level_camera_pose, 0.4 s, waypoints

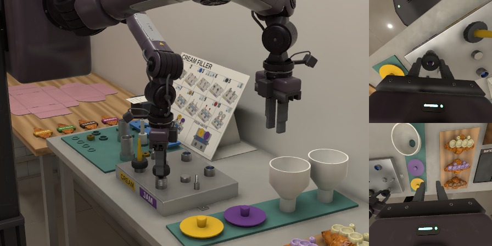R 209 468 1320, 0 100 0, 51 0 -86, 28. L -67 656 1519, -1 100 0, 10 0 100, 46. Base. Camera 1613, 0 33 94, 100 1 0
R552617580500600500551500414028 L483664630499600500510500600046 B500500500

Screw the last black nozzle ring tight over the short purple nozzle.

L483669630500600500510500600036
